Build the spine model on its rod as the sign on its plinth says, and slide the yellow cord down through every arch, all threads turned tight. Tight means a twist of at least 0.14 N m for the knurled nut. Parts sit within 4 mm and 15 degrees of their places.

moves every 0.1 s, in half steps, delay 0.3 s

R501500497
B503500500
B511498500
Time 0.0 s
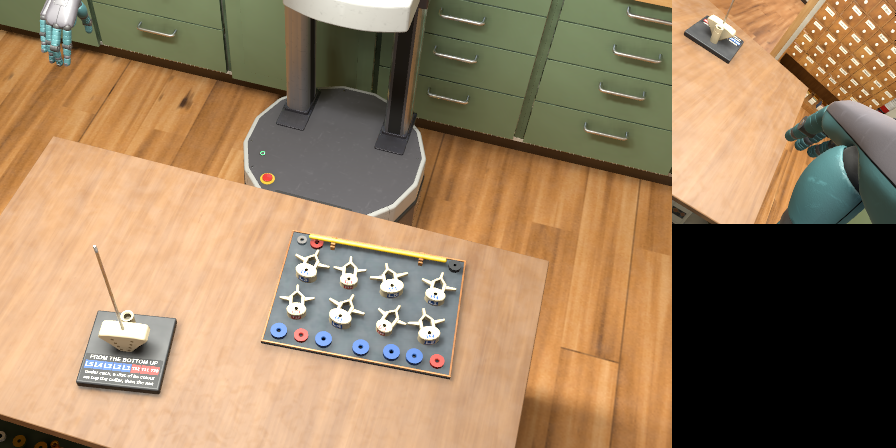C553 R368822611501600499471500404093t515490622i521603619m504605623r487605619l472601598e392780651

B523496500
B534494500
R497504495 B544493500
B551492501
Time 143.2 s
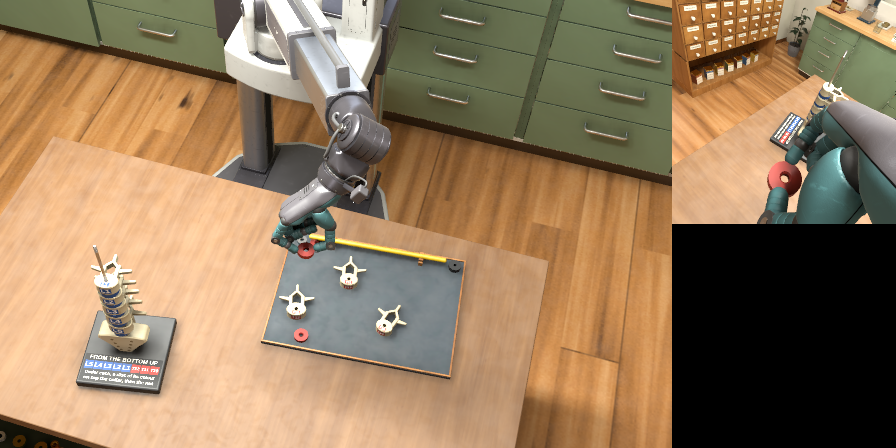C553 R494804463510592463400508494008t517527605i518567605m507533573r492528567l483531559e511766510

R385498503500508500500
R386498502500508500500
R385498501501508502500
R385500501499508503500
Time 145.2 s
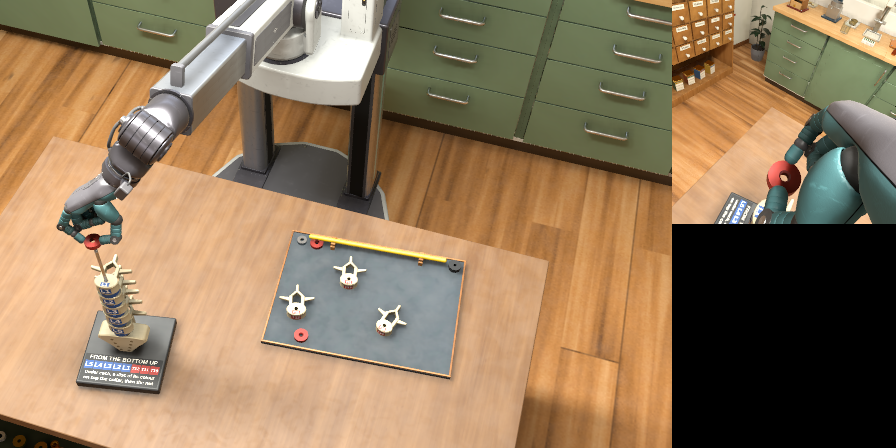C553 R405805466504592462401508510008t519527604i518567606m507533573r492529567l483531559e437767509

R497512499
R498512501
R498512501
R500512500
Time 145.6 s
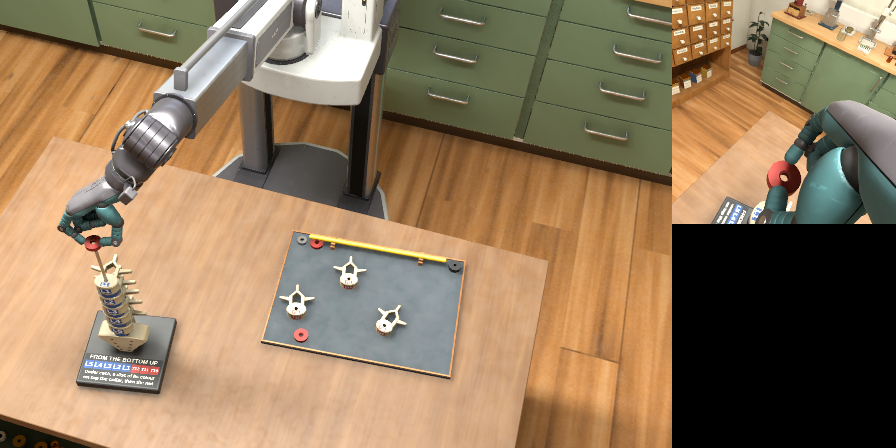C553 R405807466500593463401503510008t519527604i518567606m507533573r492529567l483531559e439769508

R499514498
R497520499
R497530499
R497544499
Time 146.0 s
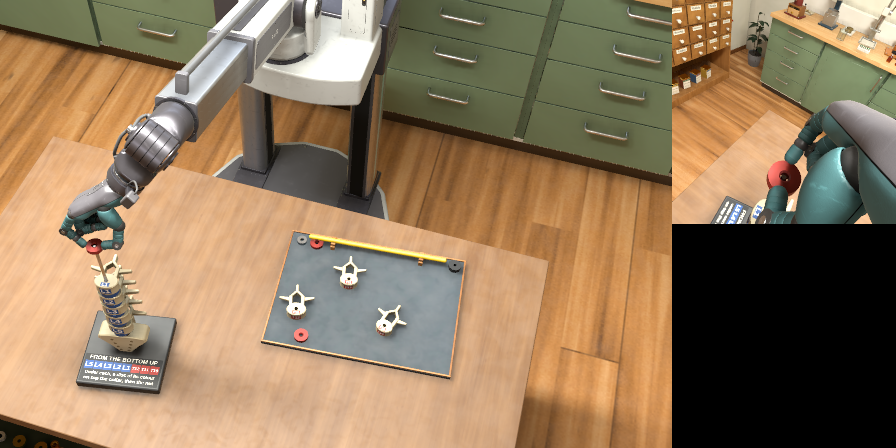C553 R405809466500593463401503510008t519527604i518567606m507533573r492529567l483531559e439771509

R497560499
R498568501t499504498i501495498r499500497
R500572500
R500566500
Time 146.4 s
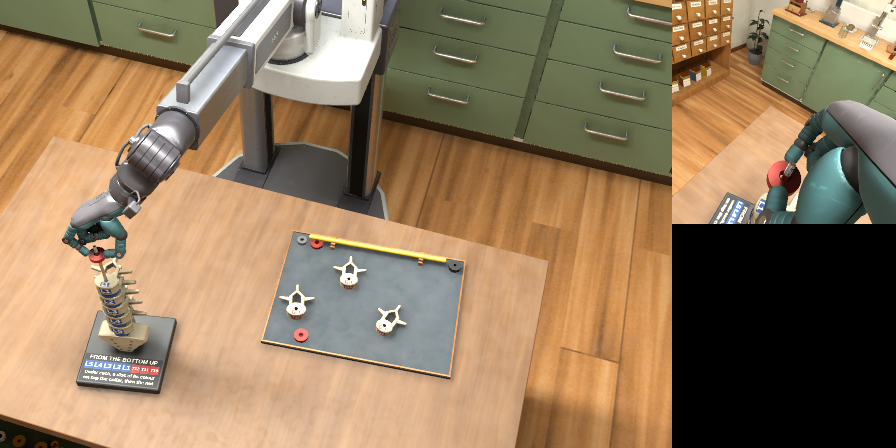C553 R405817466500593463401503510008t519527604i518567606m507533573r492529567l483531559e439777509

R497554499
R498536501
R498522501
hold
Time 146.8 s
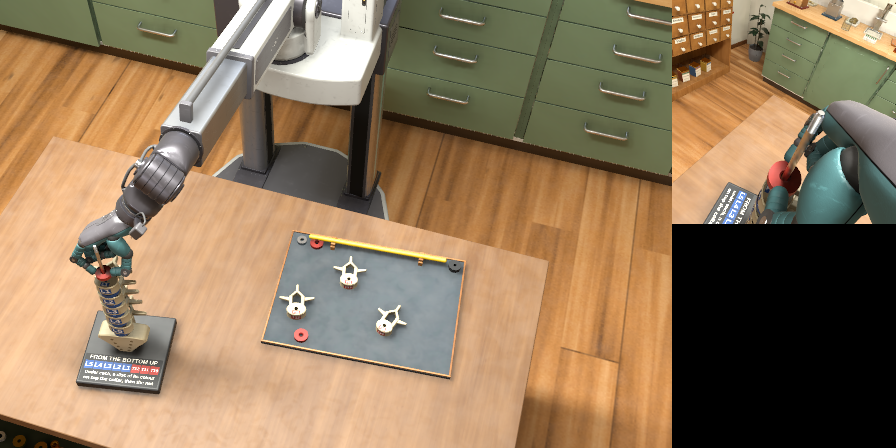C553 R405831466500593463401503510008t518528604i518567606m507533573r492529566l483531558e439789509

R497502499
hold
hold
hold
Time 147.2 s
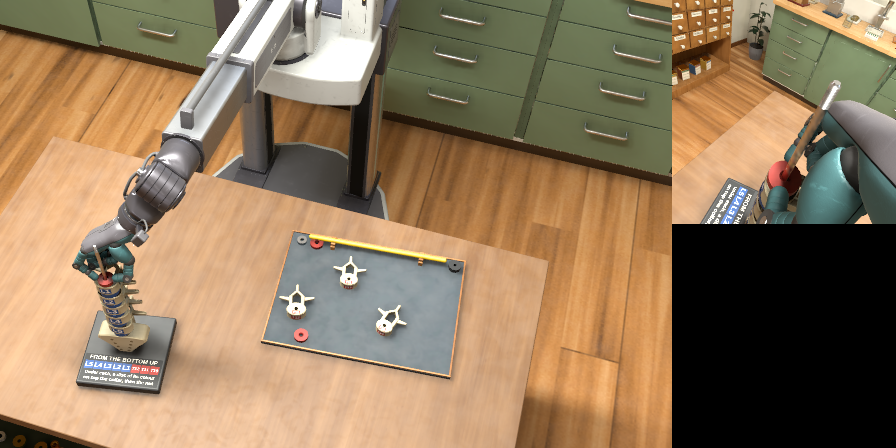C553 R405835466500593463401503510008t518528604i518567606m507533573r492529566l483531558e439794509

Rt500503500i500496500r500500498l500500501
Rt501498505i498504508m500500502r500501499
Rt500484515i497520514m500501507r500501502l500500502
Rt494471516i498530512m500502511r500500505
Rt496468512i498532507m500503511r499501509l500501508
Rt498478504m500503508r499501506l500501506
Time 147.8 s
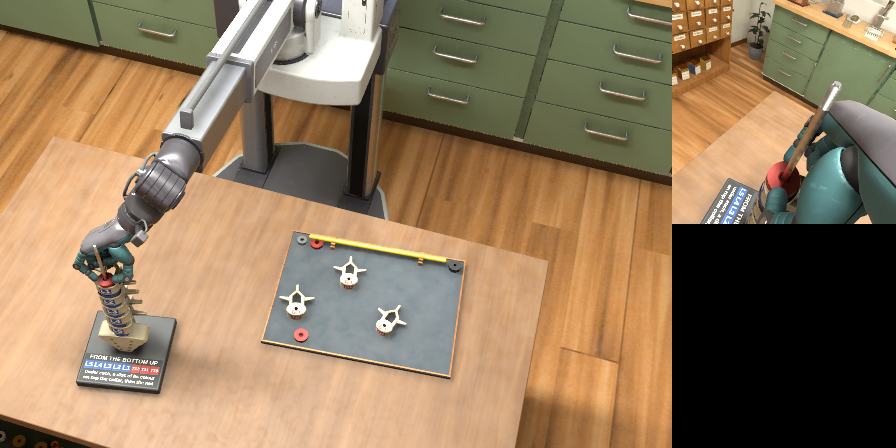C553 R405835466500593463401503510009t518527607i517568610m507533574r492529566l483531559e439794509

Rt500488500i500508499r499502507l499501507
Rt501494500i500504499r500501503l499501504
Ri500503499r500501503l500501502
R499494503t500505500i500500501l500501504
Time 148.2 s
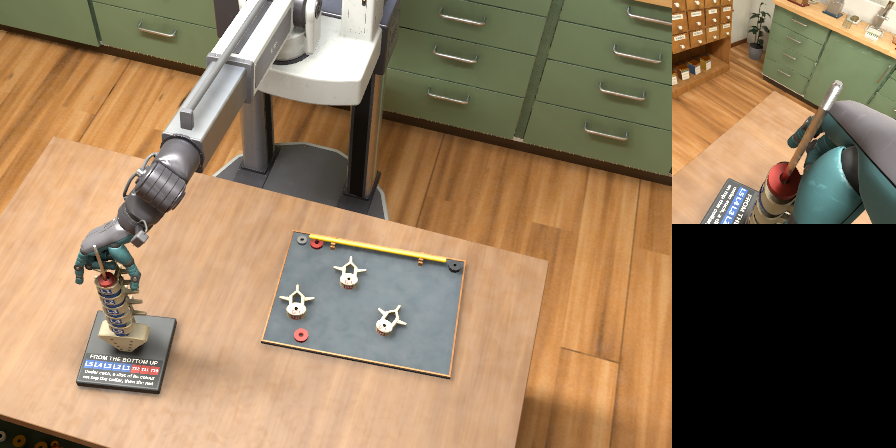C553 R405835466499593463401503510058t515494622i515599619m507536586r491530574l482531565e439794509

R500482509t500510500i500496502
R501474527t500512500i500492503
R505472550t500512500i500492502
R528478558t500511500i500491502
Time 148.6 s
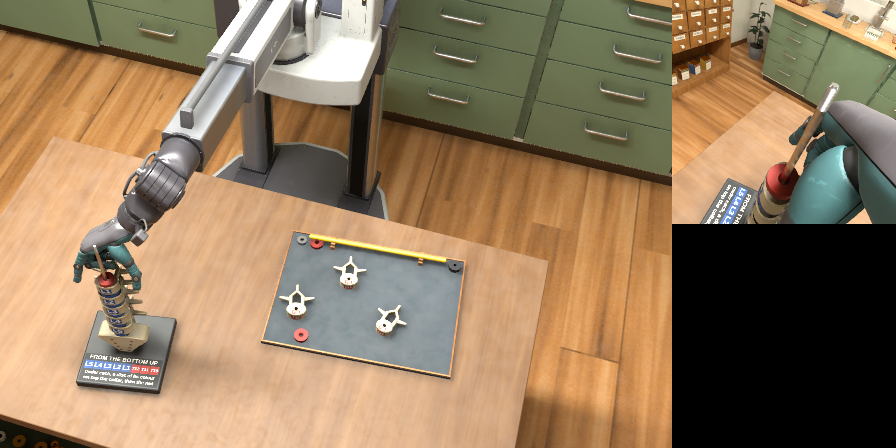C553 R405834467500593463401503510061t515493622i515602619m507536587r491531578l482532569e439793509

R564488549t500511500i500490502
R595500529i500492501
R609510510500498500500t500502500i500501500
R609526502t500501500i500497500m500499498r500499498l501500499
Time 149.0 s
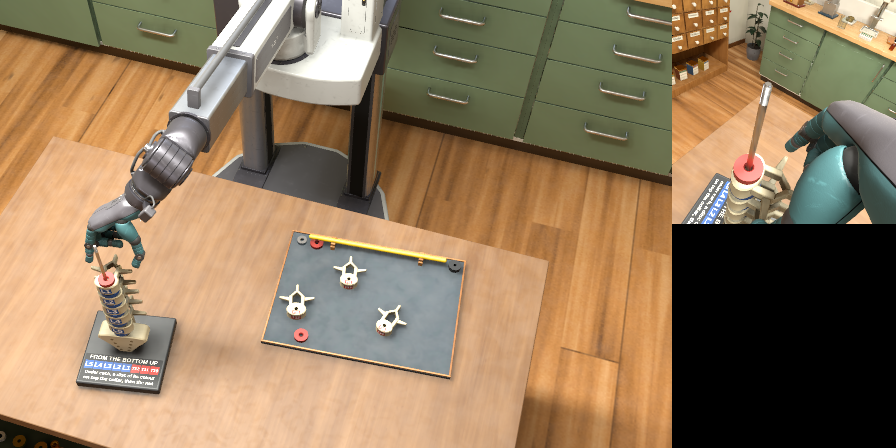C553 R410829476500593463401504510042t515507622i515591622m507536587r491532579l482532571e442789518

R604542505500496500500t500493500i500496500m499500500r500500499l501500500
R597554509t500497500
R592564512500496500500t500501500m500500501l500500501
R589568516500496500500
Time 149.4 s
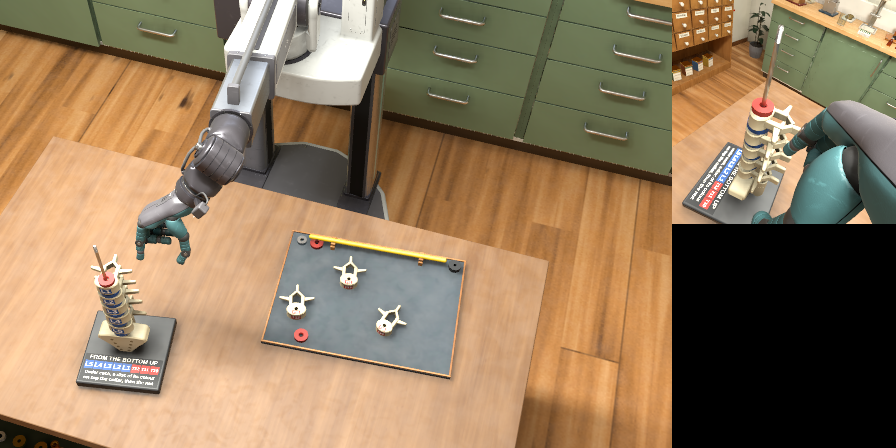C553 R432833479499593463400503509034t515512622i515587622m507536586r491531578l482532570e460791522

R586572518500496500500i500499500
R583574520500496500500t500502500
R580576519498494501500
R580578519
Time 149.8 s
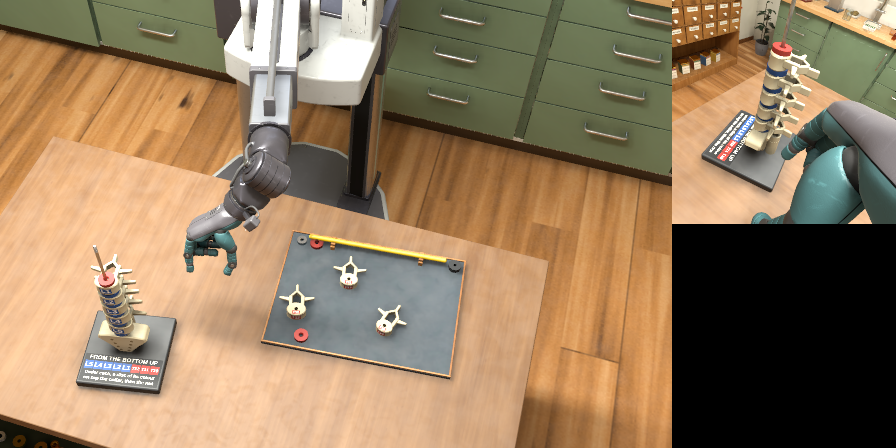C553 R452846482499593462400502506033t515511622i516582623m506536587r491532578l482532570e477803526

R580578519500496500500
R578580520500496500500
R576580521500496500500
R570576518
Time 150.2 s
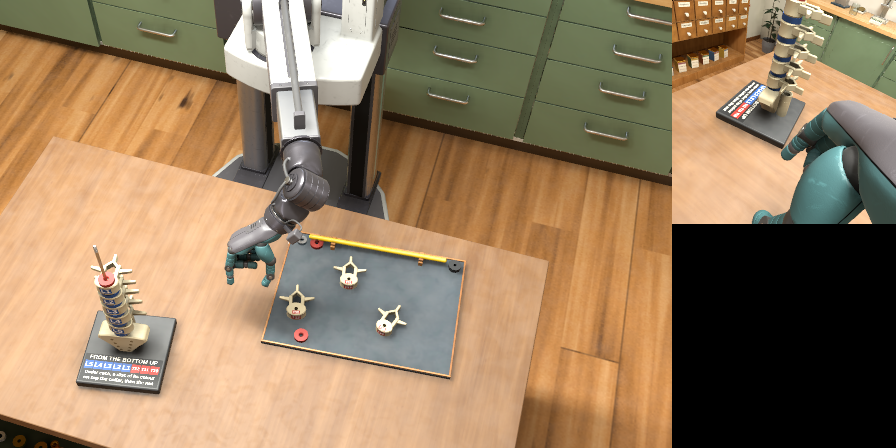C553 R470862486499592461400501504031t515513622i516582623m506536587r491532578l482532570e492817532

R559566515
R544552512
R530538508
R516524505
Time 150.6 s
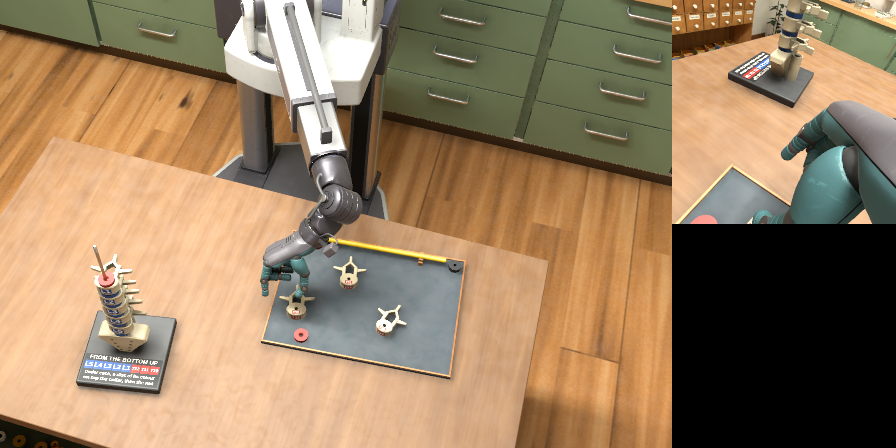C553 R485879490499592460400500502031t515513622i516582623m506536587r491532578l482532570e506831536

R505510502
hold
hold
hold
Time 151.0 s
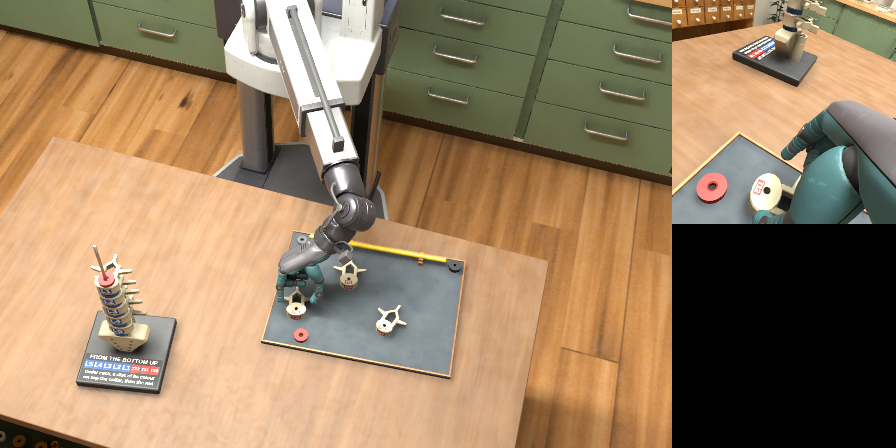C553 R491886491499592461400500502031t515513622i516582623m506536587r491532578l482532570e512838537

R497510495500498500500t500502500i500498500
R496520493t500503500i500494501m500500499l501500500
R496530493t500499500i500499500m500501500
R495532496t500499500i499499500
R495526496t500501500i499502500m500500501
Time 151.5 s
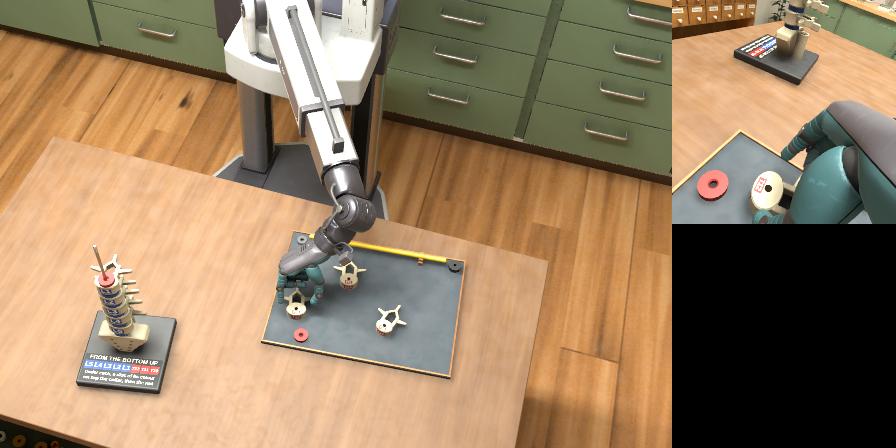C553 R491887491500592461400500501030t515514622i516581623m506536587r491532578l482532570e512839537

R496516498t500501500
Ri500501500
hold
hold
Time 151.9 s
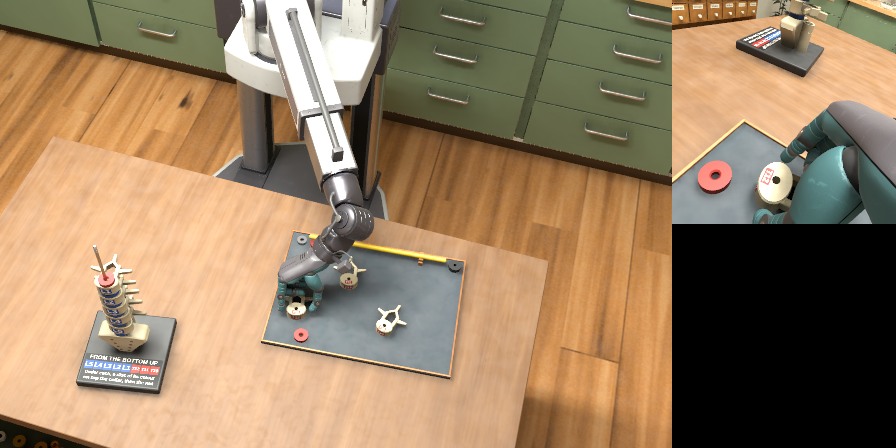C553 R491893490500592461400500501029t515514622i515579623m506537587r491532578l482532570e511844536

Rt500503500i500501500
Rt500504500i500498500
Rt500504500i500498500
Ri500499500
Ri500499500
Rt500501500
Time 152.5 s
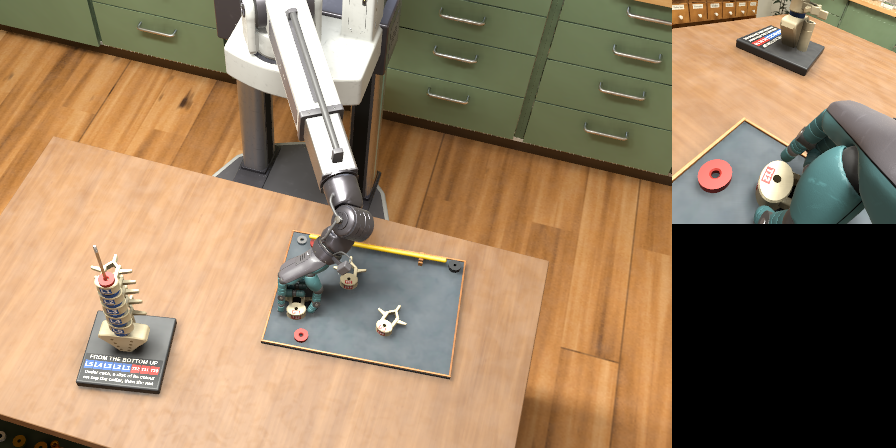C553 R491893490500592461400500501026t515517622i515579623m506536587r491532578l482532570e511844536

Rt500501500
Rt500502500
Rt500504500
Rt500504500
Rt500504500
Rt500504500i500504500
Rt500504500
